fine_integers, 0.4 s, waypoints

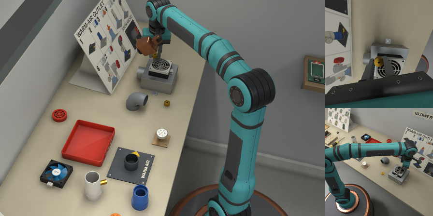R 506 -424 113, 0 0 -100, -94 -33 0, 25. Camera 187 1046 1326, 12 -69 -71, -96 -25 8
50604,-42398,11295,25660,-18121,27,2484

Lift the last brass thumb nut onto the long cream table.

50607,-42428,11313,14319,-27941,-31,3984
